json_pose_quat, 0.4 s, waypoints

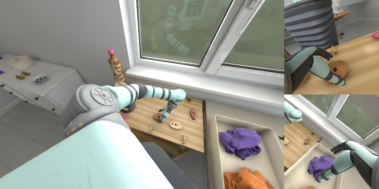R 462 -199 303, -10 18 -98, 87 50 0, 77, tips 12 -5 105, 18 84 105, 4 84 105. L 346 245 34, -30 42 -86, 82 57 0, 70, tips 13 1 105, 18 -81 106, 3 -81 105. Base. Head 51 49. Camera 73 60 678, 37 51 -78, 77 -63 -5
{"right": {"position": [0.462, -0.199, 0.303], "rotation": [0.089, -0.497, -0.862, -0.054], "gripper": 0.077, "thumb": [0.012, -0.005, 0.105], "index": [0.018, 0.084, 0.105], "middle": [0.004, 0.084, 0.105]}, "left": {"position": [0.346, 0.245, 0.034], "rotation": [0.239, -0.445, -0.855, -0.124], "gripper": 0.070, "thumb": [0.013, 0.001, 0.105], "index": [0.018, -0.081, 0.106], "middle": [0.003, -0.081, 0.105]}, "base": [0.000, 0.000, 0.000], "head": [0.884, 0.852]}

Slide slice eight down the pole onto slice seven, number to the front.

{"right": {"position": [0.461, -0.199, 0.303], "index": [0.017, 0.085, 0.105]}, "left": {"position": [0.347, 0.246, 0.019], "rotation": [0.238, -0.444, -0.855, -0.125], "gripper": 0.065, "thumb": [0.013, -0.001, 0.104], "index": [0.018, -0.078, 0.105], "middle": [0.003, -0.078, 0.105]}}
